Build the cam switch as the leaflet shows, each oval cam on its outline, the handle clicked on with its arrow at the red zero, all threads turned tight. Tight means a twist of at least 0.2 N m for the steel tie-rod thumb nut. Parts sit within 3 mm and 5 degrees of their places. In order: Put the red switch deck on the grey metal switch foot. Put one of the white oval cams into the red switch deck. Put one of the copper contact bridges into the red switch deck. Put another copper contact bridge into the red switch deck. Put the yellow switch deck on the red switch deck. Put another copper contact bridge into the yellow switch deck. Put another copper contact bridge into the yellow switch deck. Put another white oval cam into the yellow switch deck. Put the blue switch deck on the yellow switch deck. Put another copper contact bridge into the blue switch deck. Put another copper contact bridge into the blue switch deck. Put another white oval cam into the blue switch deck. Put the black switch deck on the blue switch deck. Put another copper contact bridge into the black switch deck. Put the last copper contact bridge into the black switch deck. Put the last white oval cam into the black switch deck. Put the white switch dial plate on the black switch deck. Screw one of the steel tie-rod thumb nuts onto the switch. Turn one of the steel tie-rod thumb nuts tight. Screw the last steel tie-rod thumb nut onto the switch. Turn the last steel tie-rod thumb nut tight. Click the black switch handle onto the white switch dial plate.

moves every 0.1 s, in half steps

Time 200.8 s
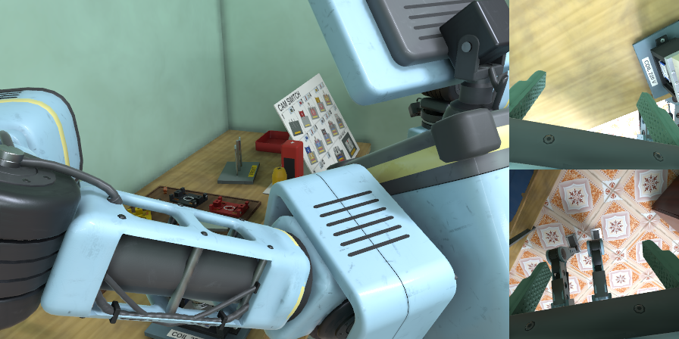C524 R583603448499600500591500542110e650568480 L431599381500600500591500542110e455537308

hold
R500496500e495508501 L500496500
R500484500e488514504 L500484500e492502493
R500468500e484510504 L500468500e489498491
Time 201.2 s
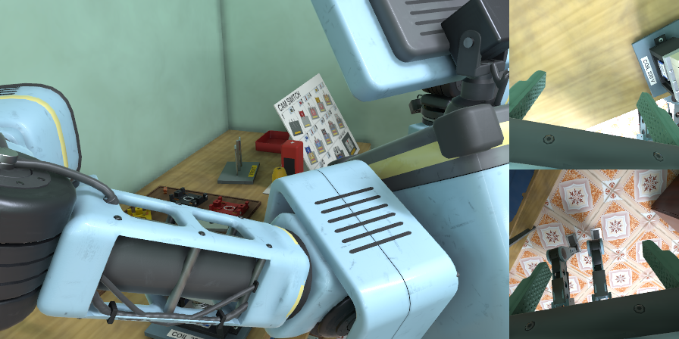C524 R583600448499600500591500542110e649569481 L431596381500600500591500542110e455537308

R498456499502500501500e481500500 L500456500502500501500e489490491
R498446499e479490499 L501446498e491480492
R500446500e486480496 L500446500e491474495
R500456500e493476496 L500456500e492472498
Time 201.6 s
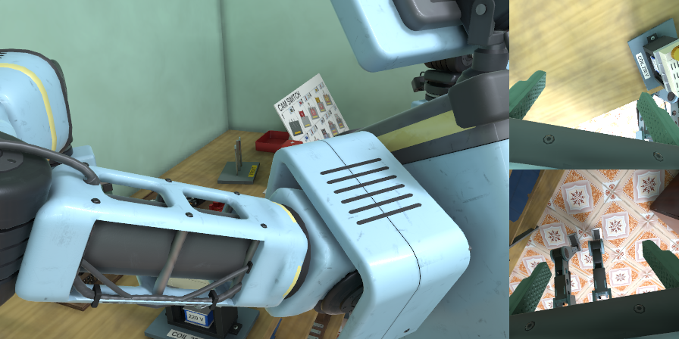C524 R583589447499600501591500542110e645567480 L431585381500600501591500542110e453533306

R500460500e494474494 L500460500e492474498
R500458500e494472494 L500456500e492474498
R500458500502500501500e495472492 L500458500e492472498
R500460500e499470490 L501462498500500500500e492472498
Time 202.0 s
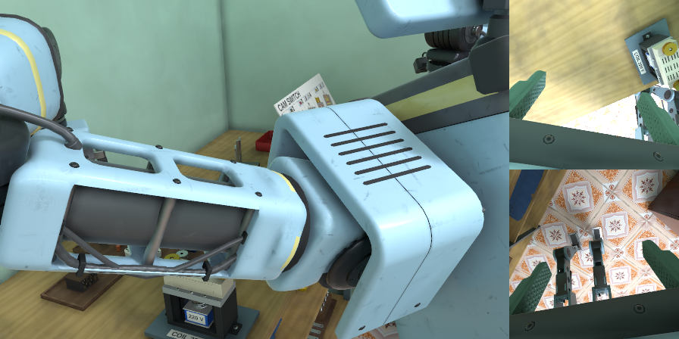C524 R583580447499600502591500542110e644561479 L431576381500600501591500542110e451527306

R500460500e503466488 L500460500e492474498
R500462500e506462487 L499462502e491476499
R500472500498500499500e508468486 L499472502e489482503
R500486500e511478486 L500486500498500499500e489488503
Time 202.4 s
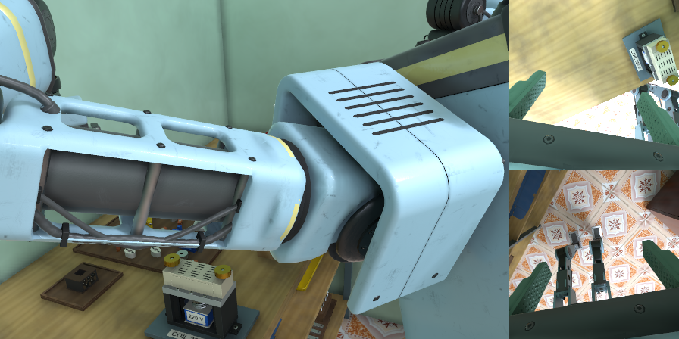C524 R583572448499600501591500542110e645553476 L431569381500600501591500542110e449522306

R500500500498500499500e508492491 L500500500e491498504
L500504500498500499500
L500502500
hold
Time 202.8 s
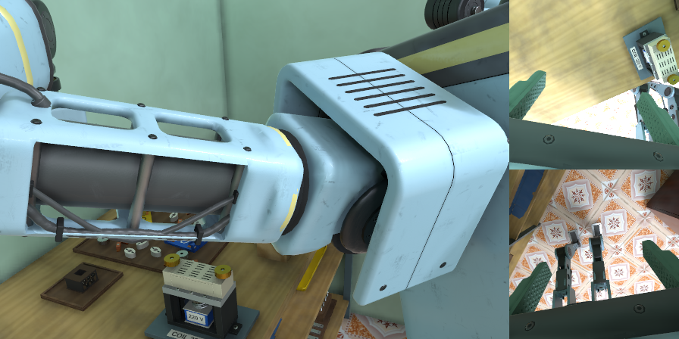C524 R583573448500600500591500542110e646553475 L431570381501600500591499542110e448522306

R500496500
B502499499
B510496496
B523490491
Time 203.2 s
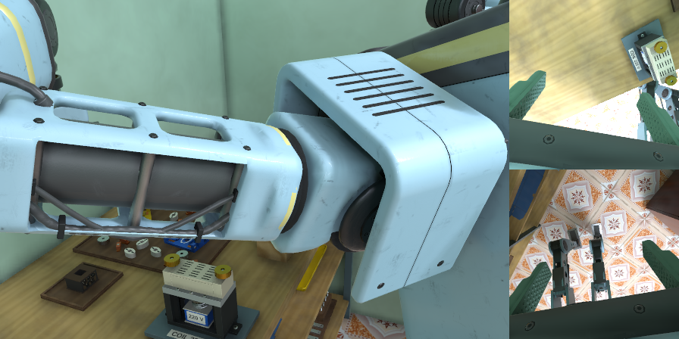C524 R584572449499600501591500542110e647553476 L431569384501600500591499541110e447522309

B536484485
B546479481
B552476478
B555474477
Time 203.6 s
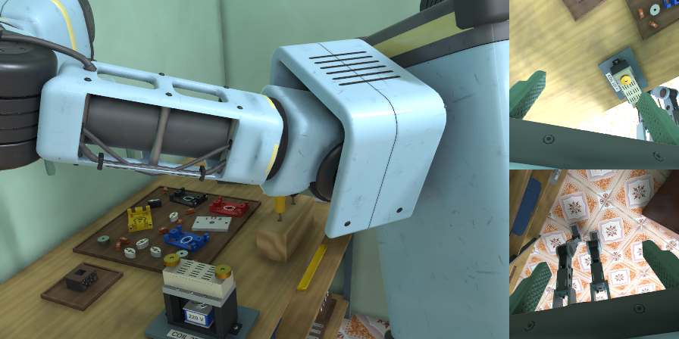C524 R590573472500600501593500536110e653553493 L433569416501600500593499536110e445522336

B553475478
B547478480
B538483484
B527488489
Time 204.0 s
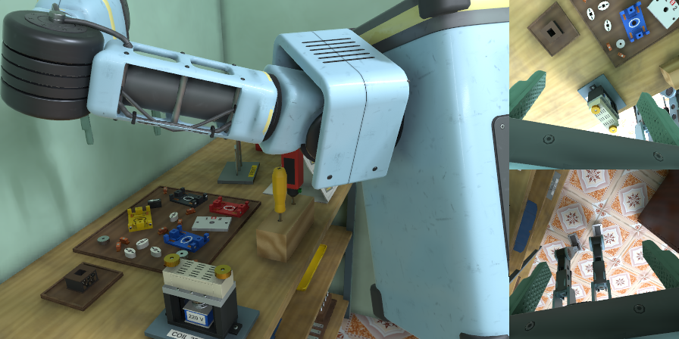C524 R596573494499600500595500531110e662553511 L437569447500600499595500531110e444522367

B513494494
B506496497
B511493495
B522485490
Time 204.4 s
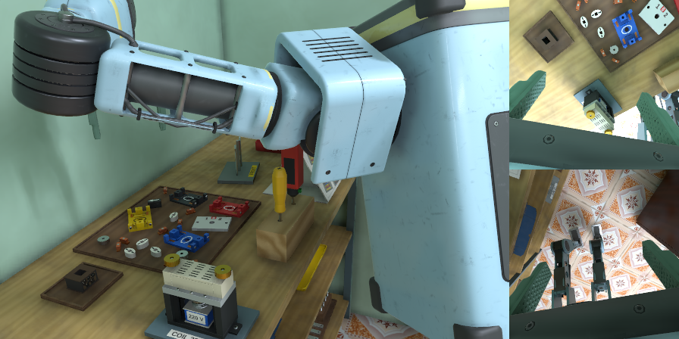C524 R599572497500600502596500529110e664552516 L439569452501600501596499529110e445522376

B534477485
B543471481
B548468479
B550466478
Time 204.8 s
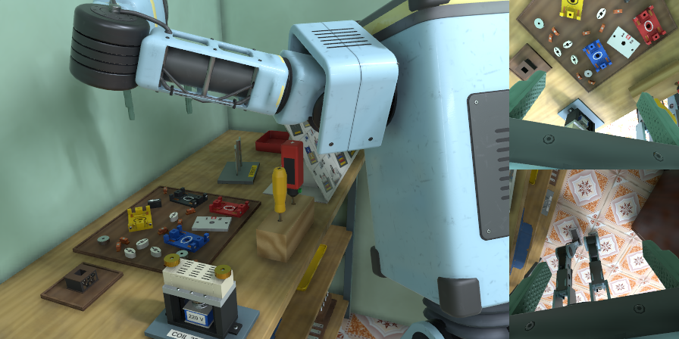C524 R611573519500600501597500524110e676552531 L449569484501600500597500524110e450522403

B547468479
B541471481
B534477484
B524484489
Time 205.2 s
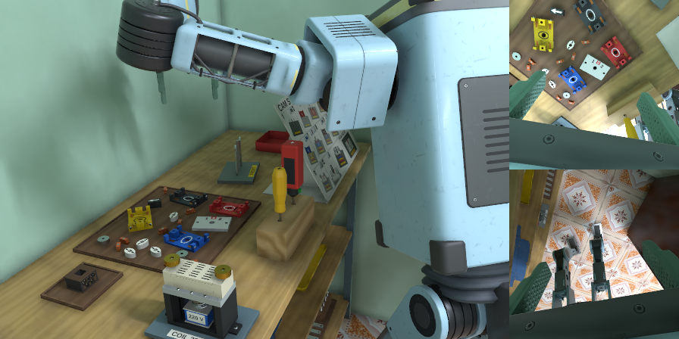C524 R624573538499600501598500519110e690552547 L460569511500600499598500518110e457522432

B512492495
hold
hold
hold
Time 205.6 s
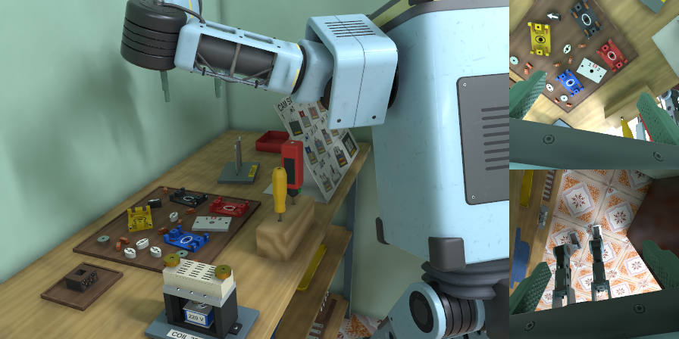C524 R624573538500600501598500518110e692552550 L460569512500600500598500518110e458522436

hold
hold
hold
hold
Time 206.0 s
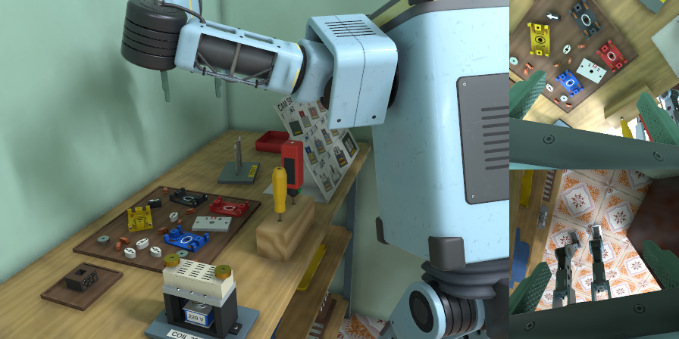C524 R625573539500600501598500518110e692552550 L461569513500600500598500518110e458522436

hold
hold
hold
E510501
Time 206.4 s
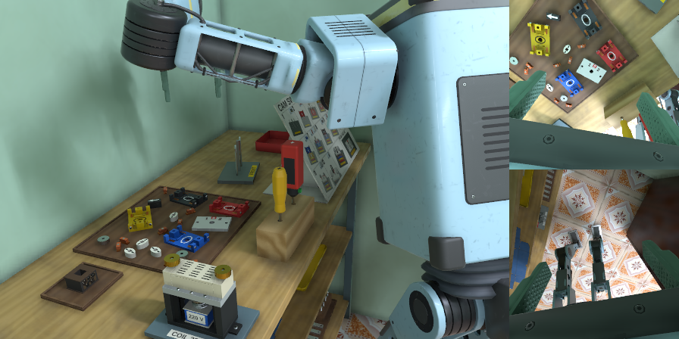C524 R625573539500600501598500518110e692552550 L461569513500600500598500518110e458522436

E535504
E569508
E599511
E614513
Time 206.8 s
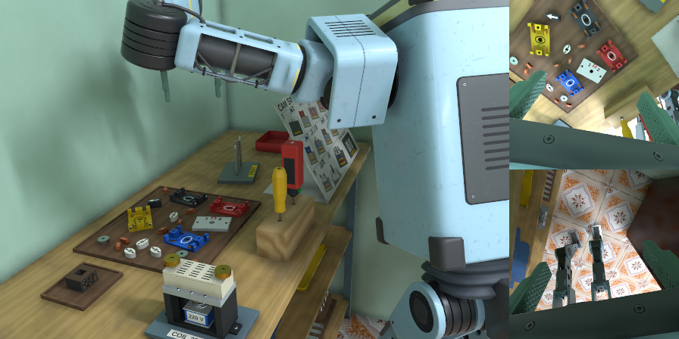C524 R625573539500600501598500518110e692552550 L461569513500600500598500518110e458522436

E611513
E589510
E554506
hold
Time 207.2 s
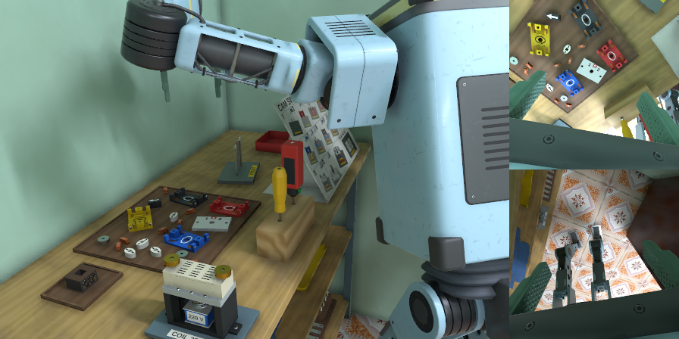C524 R625573539500600501598500518110e692552550 L461569513500600500598500518110e458522436

hold
hold
hold
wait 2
L504514499497504499500
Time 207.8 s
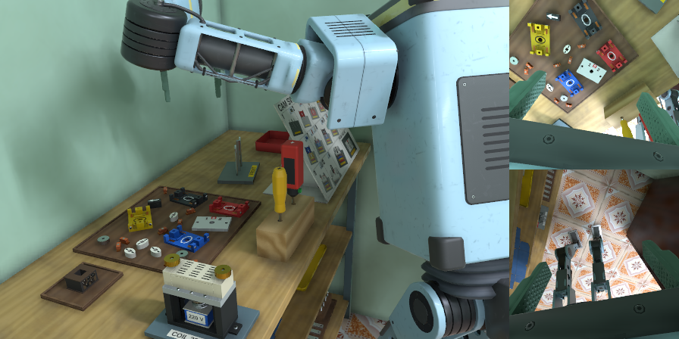C524 R625573539500600501598500518110e692552550 L461569513500600500598500518110e458522436

L509530499494510499500
L516558499490518500500
L525582497487524499495
L527594496486528500500
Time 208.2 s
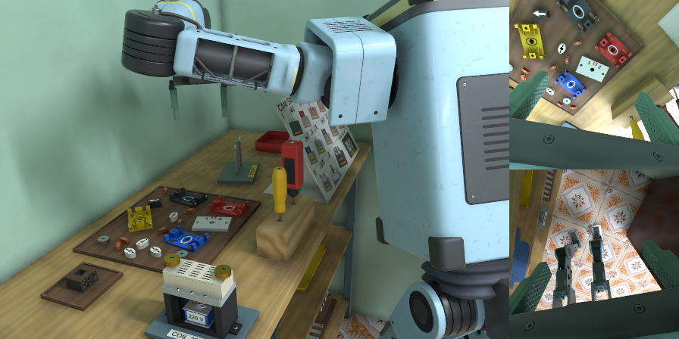C524 R625573539500600501598500518110e692552550 L465584512500600492600500503105e456526440

L528596495484528501500
L528594498484528501500e502476549
L528594498484528501500e513444569
L528596498485530503496e516452584
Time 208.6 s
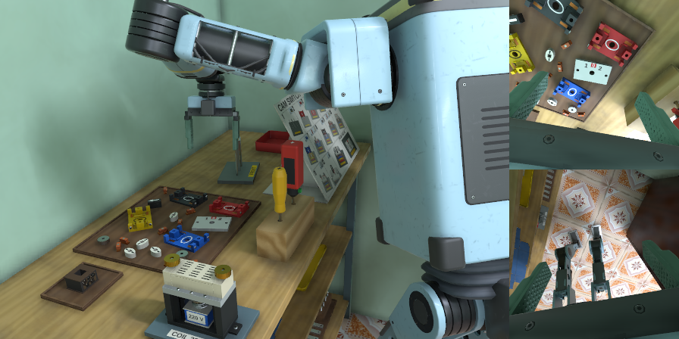C524 R625573539500600501598500518110e692552550 L471604511496598480598500482101e457522451

L528600498485530503500e516474594
L528602498485530503500e516498601
L525598497486528505500e518514600
L522594497488524504500e517524588
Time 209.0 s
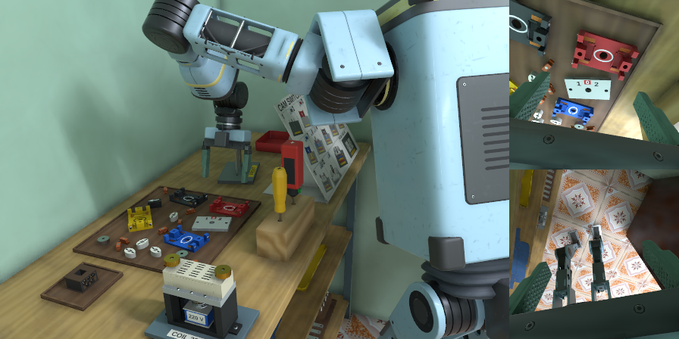C524 R625573539500600501598500518110e692552550 L476625511487595471592500461101e460520472

L515574497494514502500e515528567
L506548498498506501500
L500524500
hold
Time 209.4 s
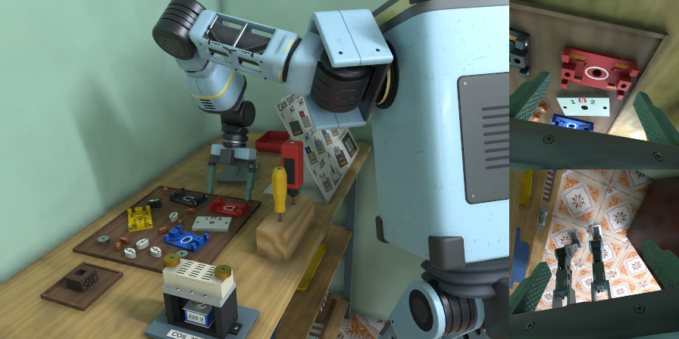C524 R625573539500600501598500518110e693552549 L477635510485594469590500457101e463524482

hold
hold
L501508497
L501516494500498500500
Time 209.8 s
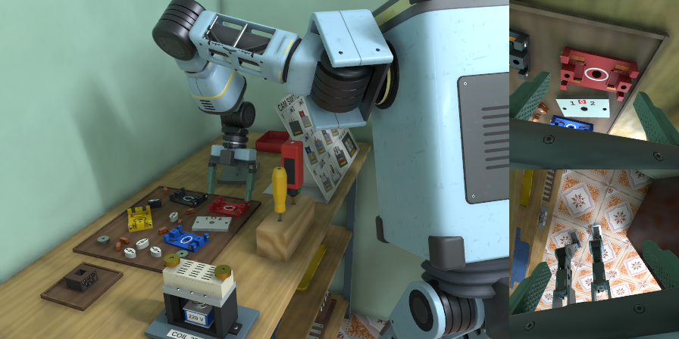C524 R625573539500600501598500518110e693552549 L478636510485594469590500457101e463525482

L499524496500496500500
L501528497
L501526497
L500520500
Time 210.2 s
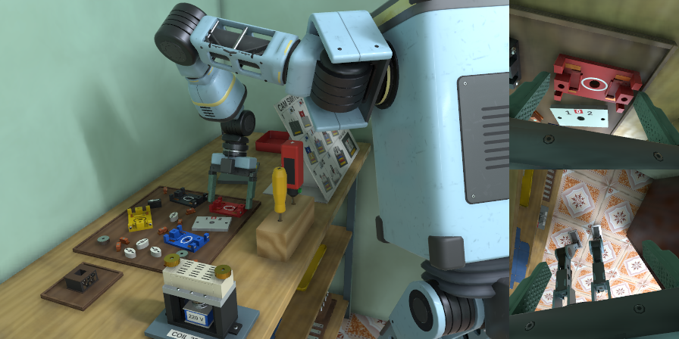C524 R625573539500600501598500518110e693552549 L478641509486594469591500458101e463528485

L500512500
hold
hold
L500500500500500500484
hold
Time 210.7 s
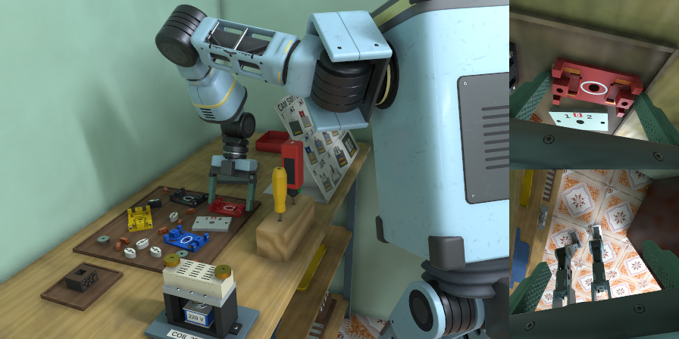C524 R625573539500600501598500518110e693552549 L478642509486594469591500458101e463529486

hold
hold
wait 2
L500486500
L500470500500498500500
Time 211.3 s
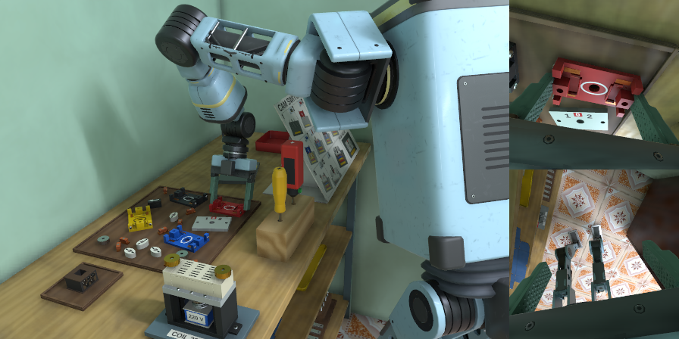C524 R625573539500600501598500518110e693552549 L478641509486594469591500458089e463528485

L499452506500494500500
L499440513500486500500
L498438536500468500500
L497442558499448498500
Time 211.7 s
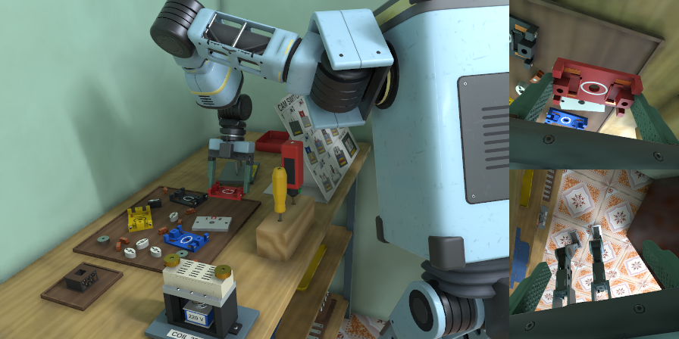C524 R625573539500600501598500518110e693552549 L477629513490594468595500470089e462523480

L495448574499436498500
L496456578500432500500
L496460578500432500500
L496460578500432500500
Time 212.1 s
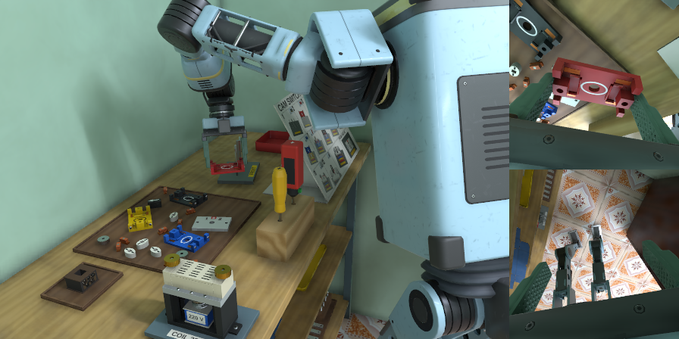C524 R625573539500600501598500518110e693552549 L476619530507594466598500520089e465522486

L496460578502432499500
L495460581503432501500
L495460581501432502500e515508529
L494462579500432500500e508518526
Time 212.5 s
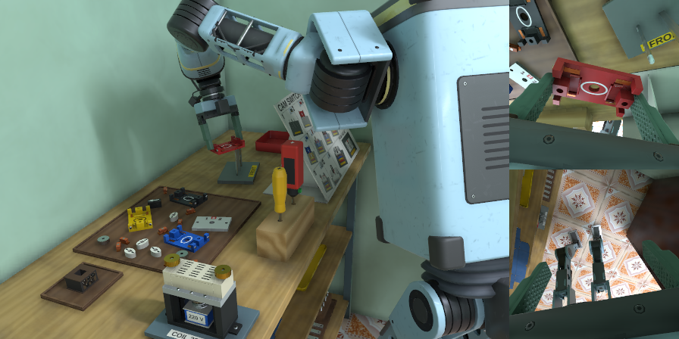C524 R625573539500600501598500518110e692552549 L475610547522594475575500566089e469523493

Re497502502 L492462581500432500500e507526524
L492460581502434499500e512520528
L493468578502436499500e512524528
L493480571500442500500
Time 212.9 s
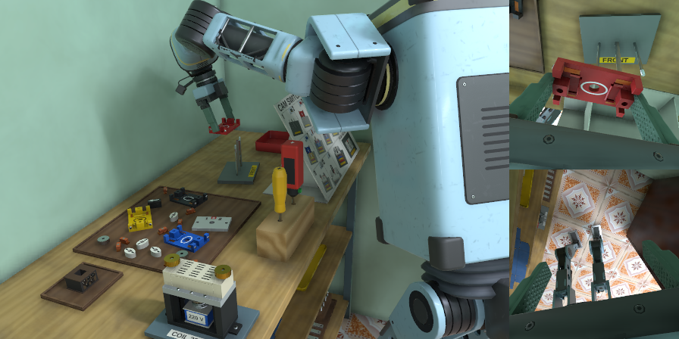C524 R625573539500600501598500518110e692552550 L473602565532594489534500594089e472528499

L493500546500460500500
L498508528501478502500
L497510509501490502500
L499504503
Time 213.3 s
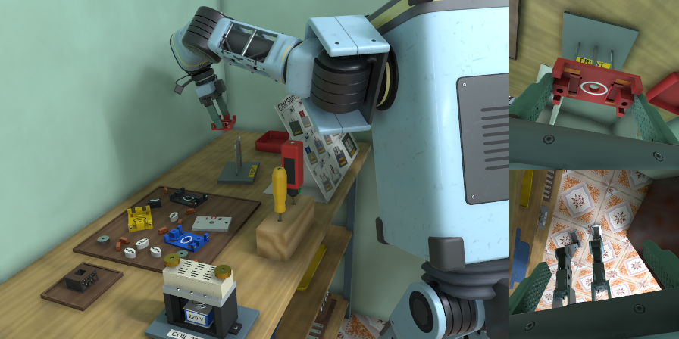C524 R625573539500600501598500518110e692553550 L472603572533594495514500599089e474531503

hold
hold
L508506497
L517512496
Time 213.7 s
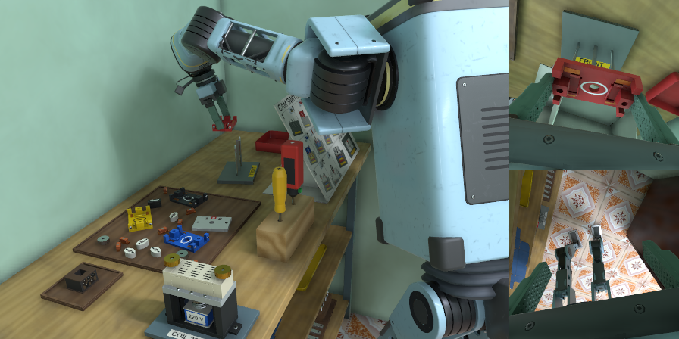C524 R625573539500600501598500518110e692553550 L473604571533594495514500599089e473530502

L528518495497500499500
L535524495
L534530496
L527530496
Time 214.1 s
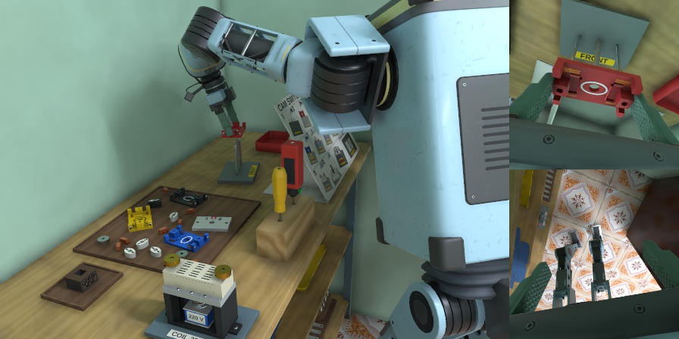C524 R625573539500600501598500518110e692553550 L480610570533594494514501599089e473531502

L515526497
L506520498
L503510501
hold
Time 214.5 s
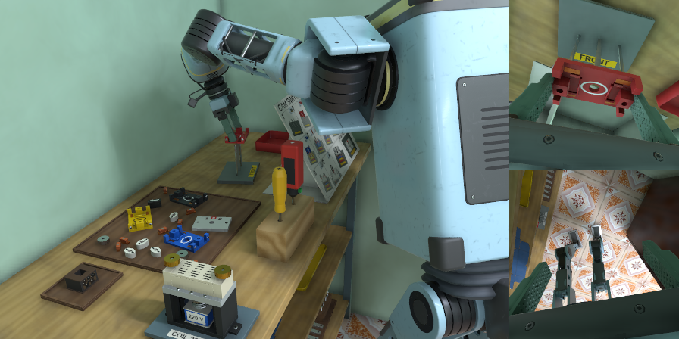C524 R625573539500600501598500518110e692553550 L482613570533594494514501599089e473532503

L500500500
L500500500498500501500
hold
hold
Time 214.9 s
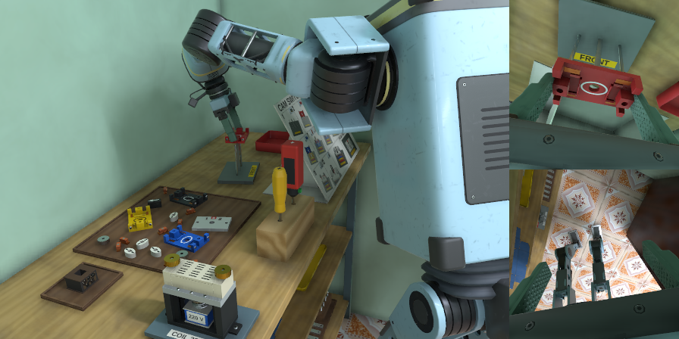C524 R625573539500600501598500518110e692553550 L482613570533594494514502599089e474532503

hold
L497502499
L497506499502500499500
L500508500
L500510500
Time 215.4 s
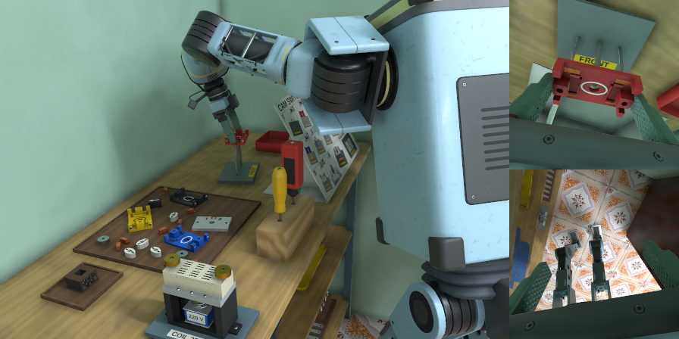C524 R625573539500600501598500518110e692553550 L481615570533594494514501599089e473533503

L500510500
L500510500
L500510500
L500510500
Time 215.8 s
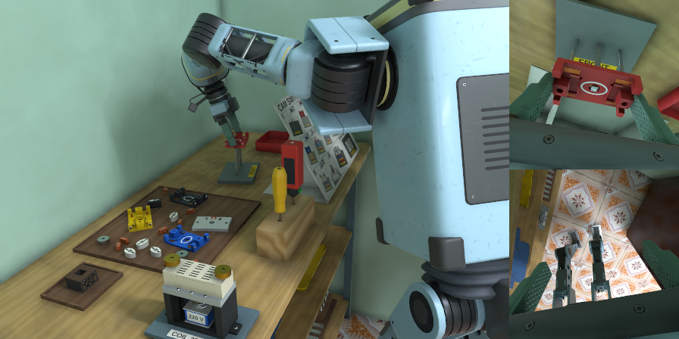C524 R625573539500600501598500518110e692553550 L481617570533594494514501599089e474534503

L500510500
L500510500
L500510500
L500512500
